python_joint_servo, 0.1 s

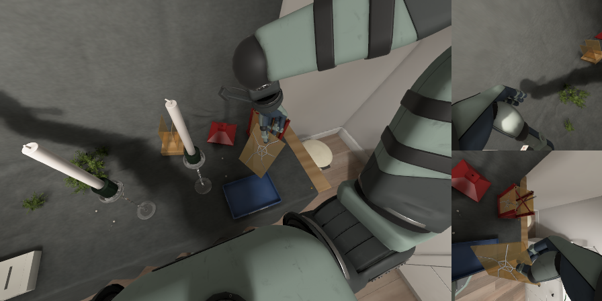R joints 160 18 38 127 68 -48 40, 326 -218 307, -46 16 -88, 39 -85 -36, 0, tips 13 34 103, 20 43 105, 5 43 104, -9 36 47. L joints 167 40 -39 42 -64 -76 0, 418 553 520, 0 0 -100, -98 19 0, 81, tips 13 10 103, 18 -89 104, 3 -90 105, -11 -90 102. Torso joints 768. Base. Head -20 59. Camera 116 -21 686, 48 -18 -86, -34 -94 0
right.servo_j([2.796, 0.315, 0.661, 2.214, 1.187, -0.831, 0.697])
right.gripper.move(0.000)
right.move_thumb(0.013, 0.034, 0.103)
right.move_index(0.020, 0.043, 0.105)
right.move_middle(0.005, 0.043, 0.104)
right.move_ring(-0.009, 0.036, 0.047)
left.servo_j([2.913, 0.698, -0.675, 0.733, -1.111, -1.323, 0.004])
left.gripper.move(0.081)
left.move_thumb(0.013, 0.010, 0.103)
left.move_index(0.018, -0.089, 0.104)
left.move_middle(0.003, -0.090, 0.105)
left.move_ring(-0.011, -0.090, 0.102)
torso.move(0.768)
base.move(0.000, 0.000, 0.000)
head.move(-0.348, 1.030)

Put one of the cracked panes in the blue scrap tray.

right.servo_j([2.670, 0.414, 0.731, 2.322, 1.080, -0.801, 1.102])
right.move_thumb(0.017, 0.063, 0.087)
right.move_index(0.016, 0.028, 0.097)
right.move_middle(0.004, 0.030, 0.096)
left.servo_j([2.911, 0.697, -0.675, 0.733, -1.111, -1.323, 0.004])
